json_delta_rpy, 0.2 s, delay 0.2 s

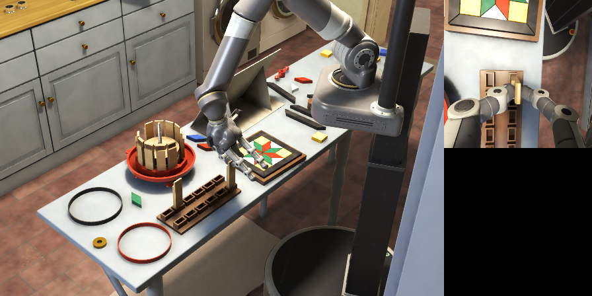R 400 229 919, -19 -19 -96, -88 46 8, 3, tips 0 -15 176, 30 123 158, 0 11 178, -30 124 158. Base. Camera -11 1821 2147, 22 -78 -58, -96 -27 1

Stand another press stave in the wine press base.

{"arm": {"position": {"x": 3.9, "y": -1.6, "z": 42.0}, "rotation": {"roll": 0.0, "pitch": -0.1, "yaw": -3.5}, "grip": 0.00, "index": {"index_x": 0.0, "index_y": -5.8, "index_z": 4.1}, "middle": {"middle_x": 0.0, "middle_y": -1.5, "middle_z": 0.4}, "ring": {"ring_x": 0.0, "ring_y": -5.8, "ring_z": 4.1}}}
